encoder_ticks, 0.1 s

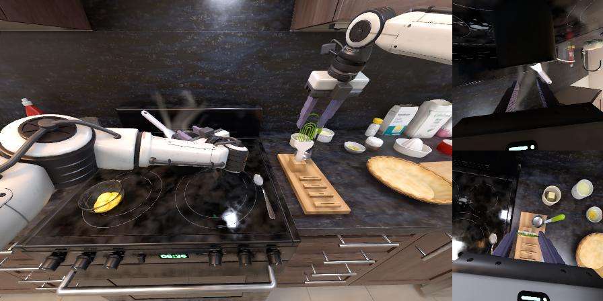R joints 126 45 -113 74 104 -84 30, 596 -340 214, 31 -2 -95, -8 -100 0, 58. L joints 98 -2 -113 78 28 -104 -66, 662 80 170, 83 53 -14, -54 84 0, 50. Torso joints 360. Base. Head -6 35. Camera 157 -9 432, 82 -8 -57, -10 -99 0
3480,2557,759,2886,3232,1091,2388,58,3168,2023,763,2930,2369,868,1292,50,360,0,0,2048,1982,2446

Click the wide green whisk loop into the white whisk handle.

3486,2564,755,2909,3219,1098,2410,48,3168,2024,763,2931,2369,867,1292,50,360,0,0,2048,1982,2445
